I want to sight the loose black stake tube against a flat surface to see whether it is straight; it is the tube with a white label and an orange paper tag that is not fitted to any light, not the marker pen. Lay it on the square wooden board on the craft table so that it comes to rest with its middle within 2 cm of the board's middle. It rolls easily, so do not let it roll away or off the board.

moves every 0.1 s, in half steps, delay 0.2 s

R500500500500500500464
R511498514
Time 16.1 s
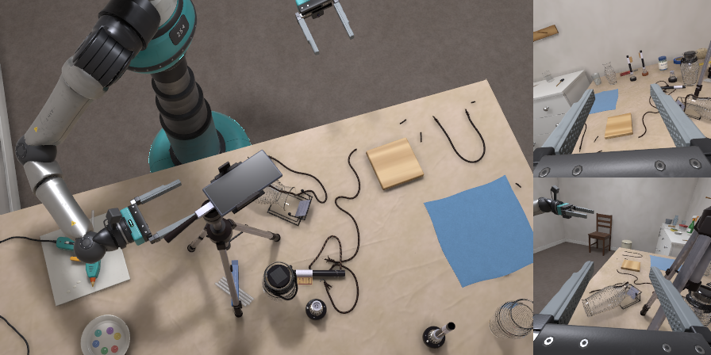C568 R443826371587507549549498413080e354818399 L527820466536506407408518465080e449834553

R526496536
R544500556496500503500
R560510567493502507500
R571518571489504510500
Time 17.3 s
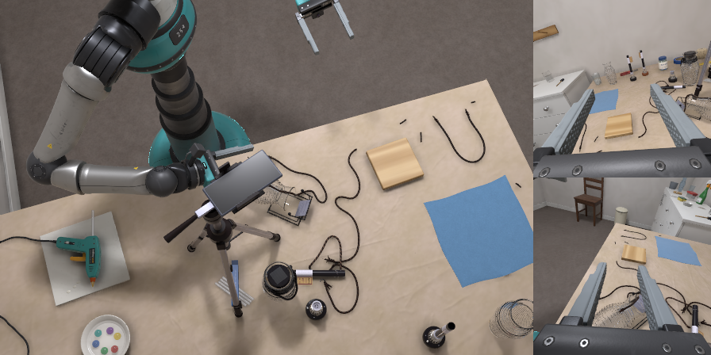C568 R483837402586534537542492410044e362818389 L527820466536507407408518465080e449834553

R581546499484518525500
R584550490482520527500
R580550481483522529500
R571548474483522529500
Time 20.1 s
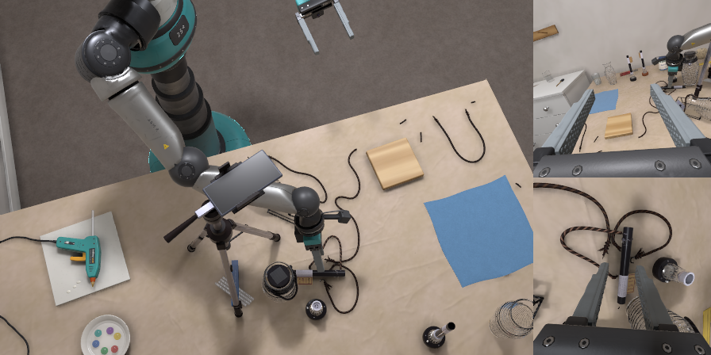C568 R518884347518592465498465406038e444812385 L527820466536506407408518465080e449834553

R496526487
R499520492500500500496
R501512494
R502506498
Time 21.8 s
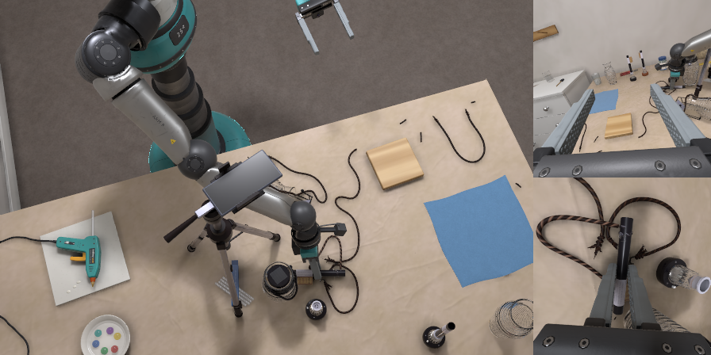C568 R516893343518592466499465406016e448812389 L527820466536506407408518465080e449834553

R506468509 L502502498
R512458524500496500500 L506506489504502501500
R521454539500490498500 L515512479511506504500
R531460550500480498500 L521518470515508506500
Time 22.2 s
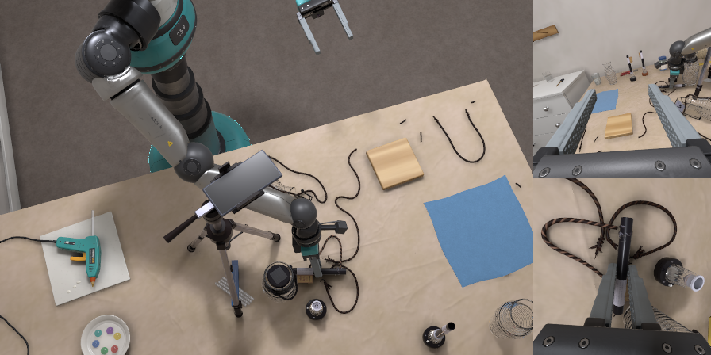C568 R517889344518592466499465406015e446812387 L527820465536506407408518465070e449834553

R533470553500468498500 L524524464519510507500
R533476553502462498500 L526528459524512510500
R531480552501462496500 L527532457528514512500
R531484552501462496500 L526534459528514512500
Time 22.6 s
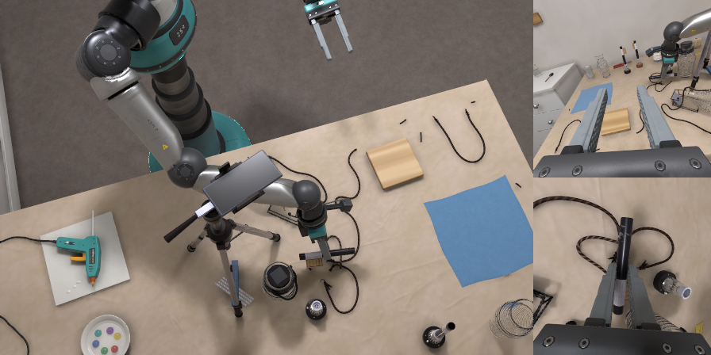C568 R523880354525592468513464407015e443812384 L531824459530518406405518473042e461831553

R527488550501462496500 L524532462528514512500
R525486551501462496500 L522532462528516512500
R520490549502462498500 L520534462528516510500
R521492551501462496500 L516534463528514510500
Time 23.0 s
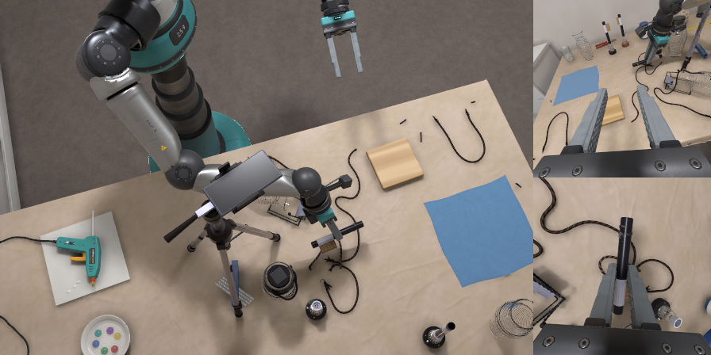C568 R530876365535591478538464415015e442812383 L537831449517539410402514488042e480826549

R517492554501462496500 L514534463530514511500
R513494553501464496500 L514536463530516511500
R511494555501464496500 L514536463528516512500
R507496558501462496500 L510538462528514512500
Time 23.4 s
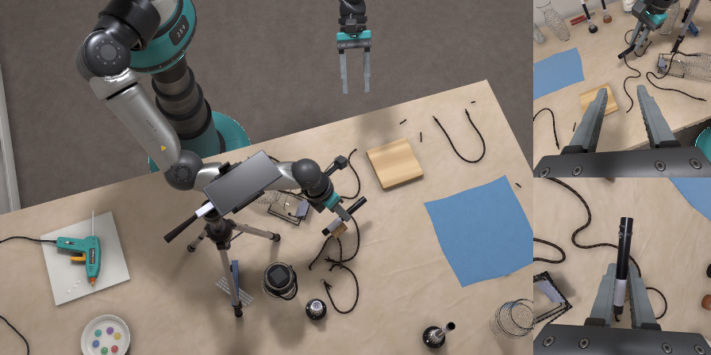C568 R534874377543590489560463429015e442812382 L541839441503559420400507502042e495822537

R508498560501462496500 L506542461528514510500
R504500560500462498500 L504546461528514510500
R502498562500462498500 L500546464526514510500
R502498561501466496500 L496542466522512509500
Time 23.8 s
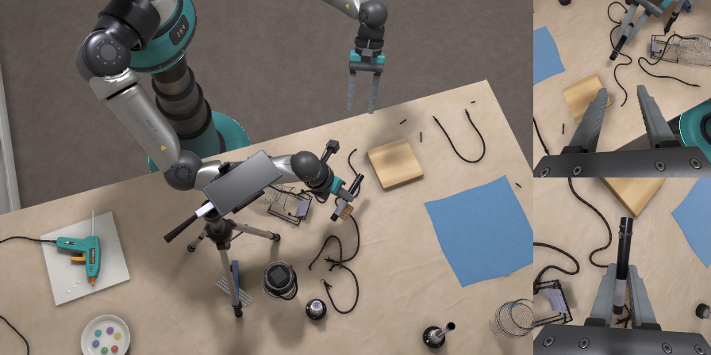C568 R536873389547588503576461449015e442812383 L543848432488575435401497515042e505817520

R499500557501472496500e502510512 L495540470515508506500
R498500551502480498500e504510513 L494534477
R498500539500488500500e504506510 L493524483502500500500
R497502521 L496514490
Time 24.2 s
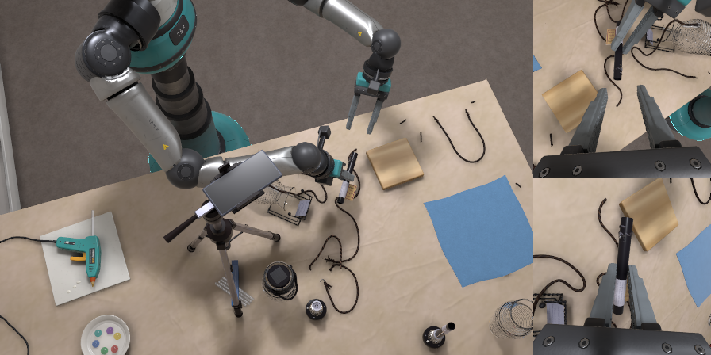C568 R537873402547587515586459470015e442813384 L542857425478584450403488522042e508812503

R499500508
L500500500
hold
L500502500500500500496
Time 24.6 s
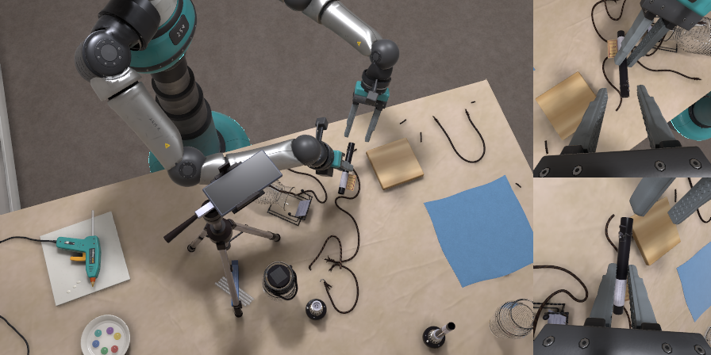C568 R536873408546587517588459474015e443814386 L541860422478584451403488523042e508812501

L497512492
L489524486500502500500
L487532482
L487534480
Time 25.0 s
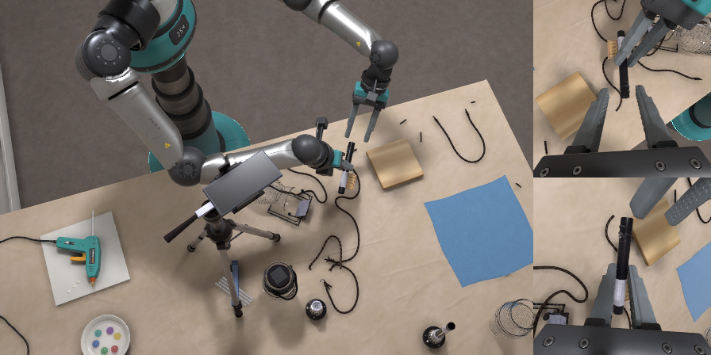C568 R536873408546587517588459474015e443814386 L541861422478584451403488523038e507813500

L490534479
L491530481500502500492
L494524487
L496518490
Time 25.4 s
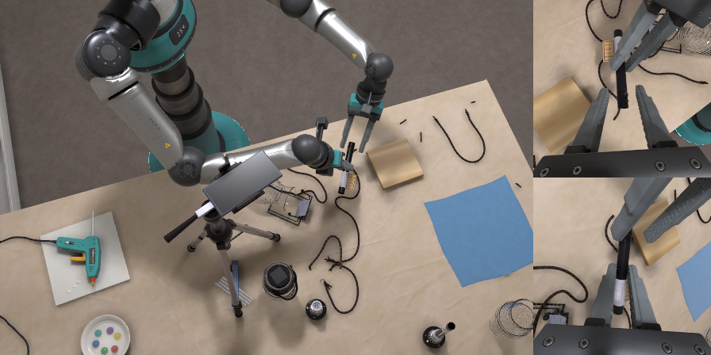C568 R536873408546587517588459474015e443814386 L538869418477584451404487523038e505814496

L499512494502498500496
L499506496
hold
hold
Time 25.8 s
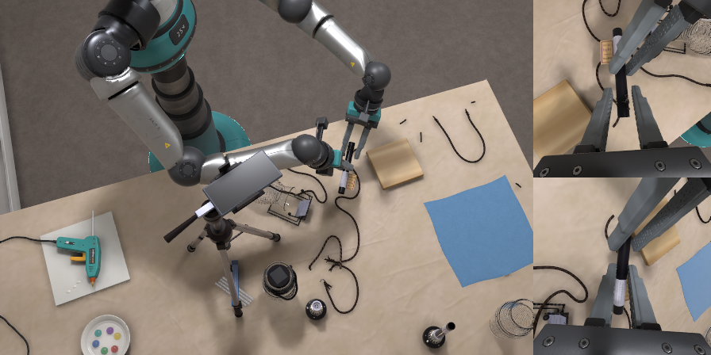C568 R536873408546587517588459474015e443814386 L537873415477584452404487524026e504815493

L498500500500500500492
hold
L500500500500500500492
hold
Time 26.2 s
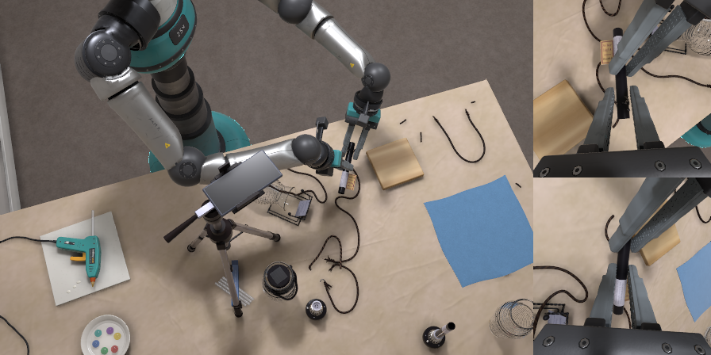C568 R536873408546587517588459474015e443814386 L537873415477585452404487523018e504815493

hold
hold
R502500500500500500514 L500500500500500500493
hold
R500500500
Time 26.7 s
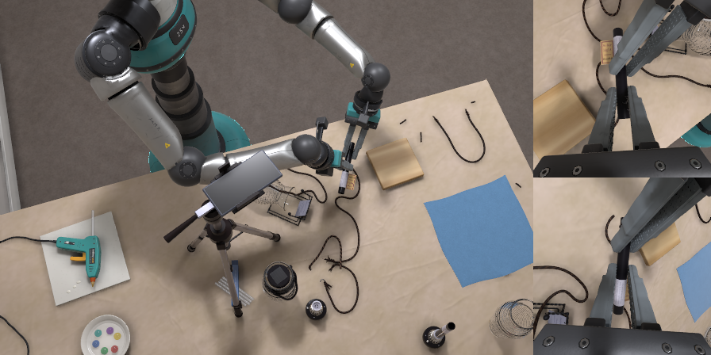C568 R536873408546587517588459474015e443814386 L537873415477585452404488523016e504815493

hold
R498496498
R493488497
R493476495500500500514 L504498501498496498500
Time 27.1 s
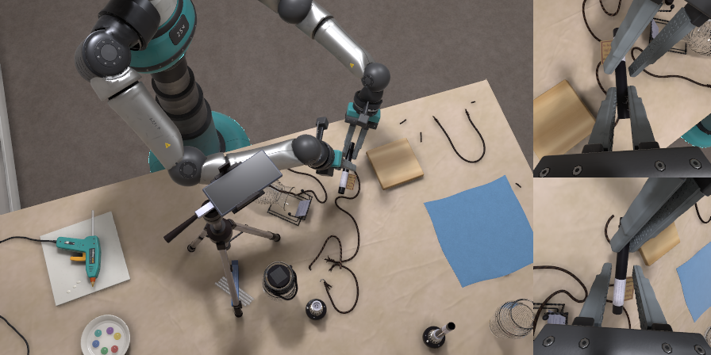C568 R537873408546587517588459474029e443814386 L537873415477585452404488523016e504815493

R495464493 L511498504498490498500
R499454492500500500525 L517500507498480498500
R503452493 L524502508500472498500e491520522
R505460493500500500528 L528502510499468496500
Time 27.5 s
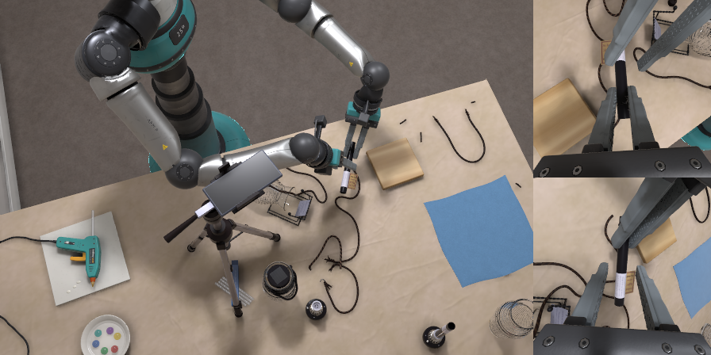C568 R535868407546587517588459474043e442812383 L538873415480584450403488520016e504815494

R507470495 L530504507497466496500
R506480497 L530504507497464496500
L527502506497464496500
L525504506497464496500
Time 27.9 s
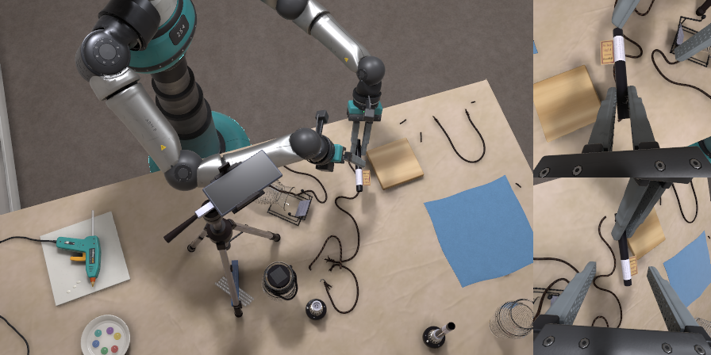C568 R536859405546587517588459474078e443809381 L544874417494584446400490497016e502819500

L526504508497464496500
L526504508497464496500
L526506508497464496500
L527506506497464496500
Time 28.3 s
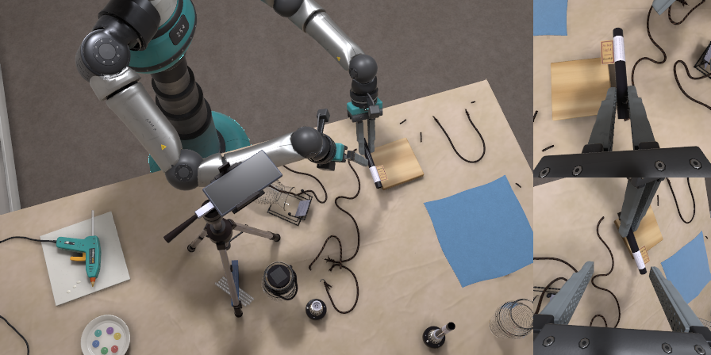C568 R537858405546587517588459474080e443808381 L550874418511583445405492470016e500823504

L525506506497464496500
L525508506499464496500
L525508506499464496500
L526510508497466496500
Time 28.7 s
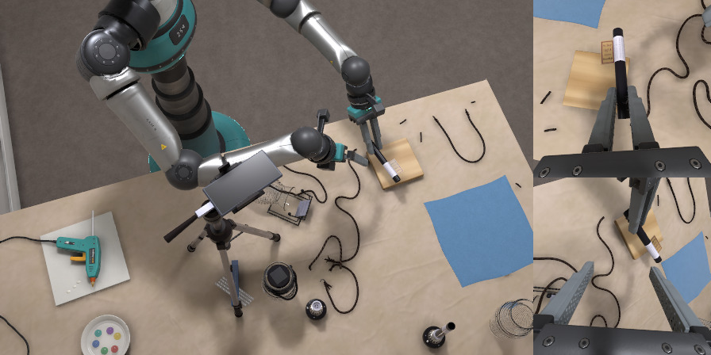C568 R537858405546587517588459474080e443808381 L556876420530581449418494443016e497826504

L523512506497470496500
L521512505500474498500
L517512503500480498500
L511508502500488498500
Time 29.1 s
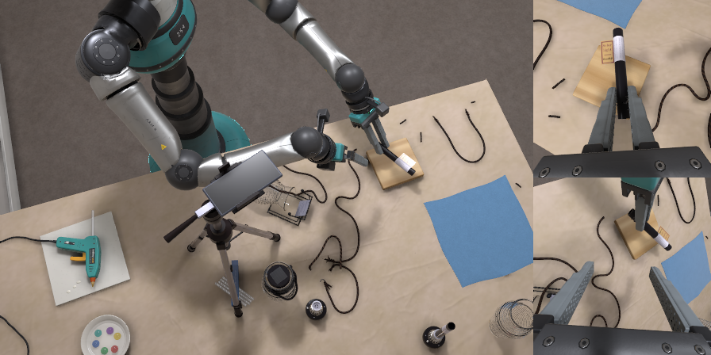C568 R537858405546587517588459474080e443808381 L561878421542580456433494426016e495827502

hold
hold
L498514498e507496505
L498526498e509494505
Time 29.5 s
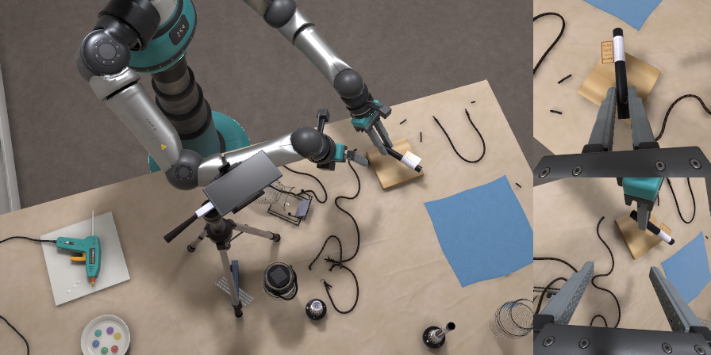C568 R537858405546587517588459474080e443808381 L564879422547579460440495420016e494828499

L500530500e502496500
L498530500
L496528501
L498522500
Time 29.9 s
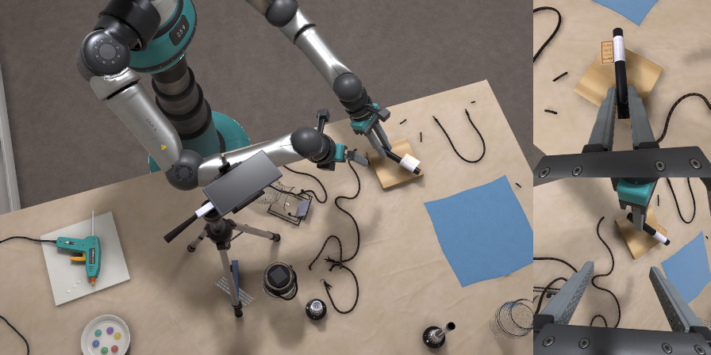C568 R537858405546587517588459474080e443808381 L563884421547579460440495420016e495827499

L500514500
L500508500
hold
hold
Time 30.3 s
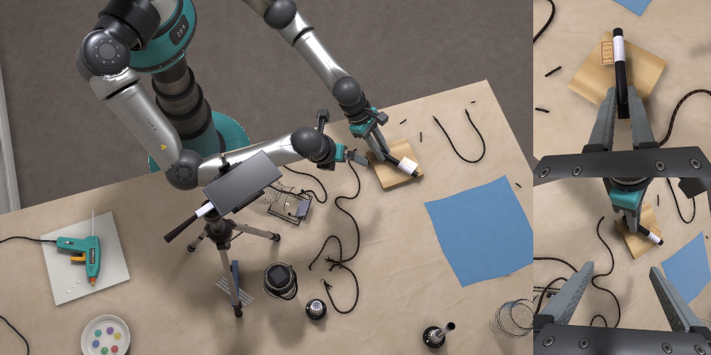C568 R537858405546587517588459474080e443808381 L563889421546579460440495420016e495827498

hold
L500500500500500500510
L500500500500500500507
hold
L500500500
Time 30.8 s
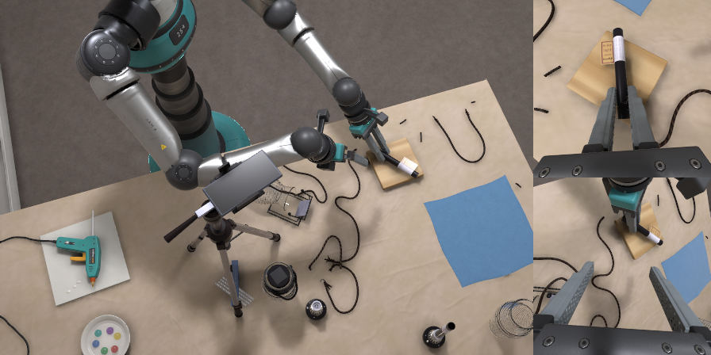C568 R537858405546587517588459474080e443808381 L563889421547579460440495420016e494828498

L498496502
L495486505
L489472510500500500511
L486458512
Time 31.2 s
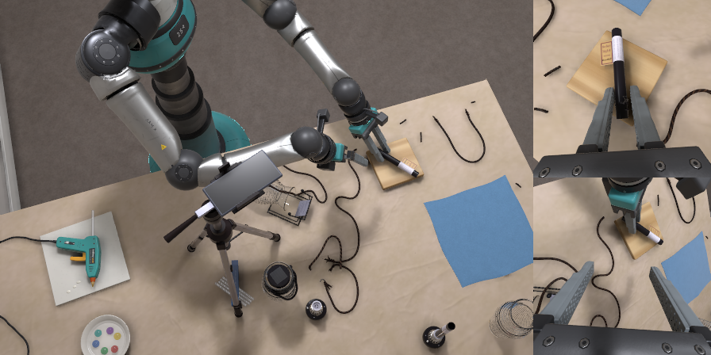C568 R537858405546587517588459474080e443808381 L563889421547579460440495420023e494828498

L482446515500500500540
L478436516500500500540
L480430515500500500537
L482434515
